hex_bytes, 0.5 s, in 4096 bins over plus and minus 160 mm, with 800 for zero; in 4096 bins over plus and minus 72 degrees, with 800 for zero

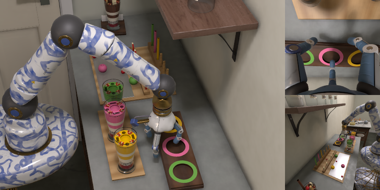R 65 1166 1060, -1 100 0, 30 0 95, 89, tips 0 -52 147, 45 26 147, -46 26 146. Base. Camera 2053, 0 67 74, 100 0 0

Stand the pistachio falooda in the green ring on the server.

A169A74647FF7F987B5E7800800800800800800800800800800800800
